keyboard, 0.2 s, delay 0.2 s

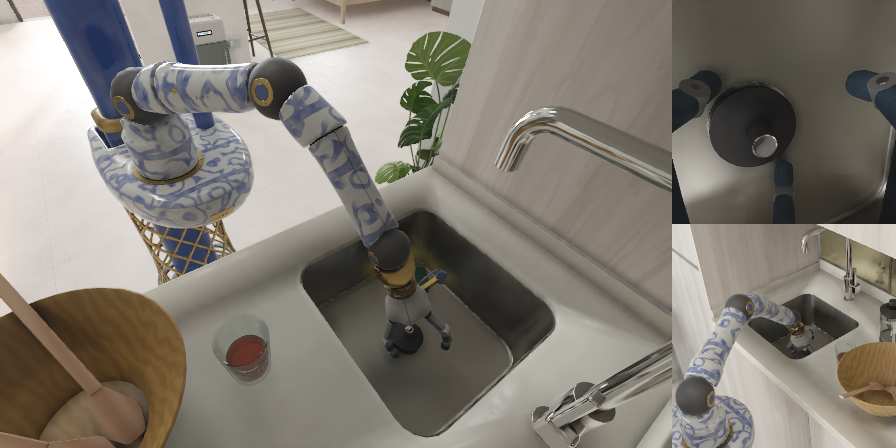R 196 679 325, 35 91 -20, -5 -20 -98, 100, tips 0 -58 147, 50 29 147, -50 29 147. Camera 710, 2 72 69, 100 -3 0

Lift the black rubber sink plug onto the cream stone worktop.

> x2 thumb 0 2 0 index -2 -1 0 middle 2 -1 0
